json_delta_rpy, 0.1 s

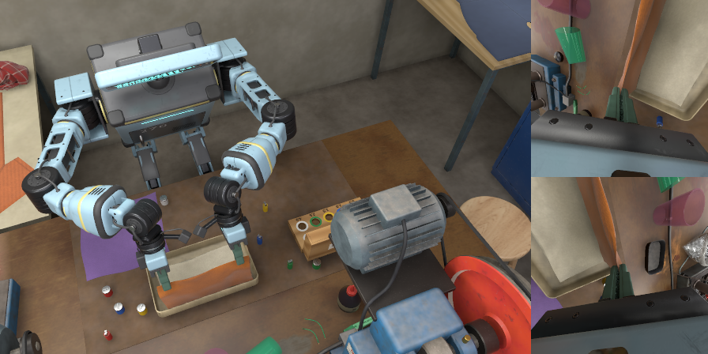R 701 -148 133, 42 0 -91, 91 -1 42, 3. L 703 52 137, 43 0 -90, -90 -1 -43, 2. Base. Camera 1292 -89 1239, -58 22 -78, 37 93 -1

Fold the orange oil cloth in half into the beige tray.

{"right": {"grip": 0.04}, "left": {"grip": 0.00}}
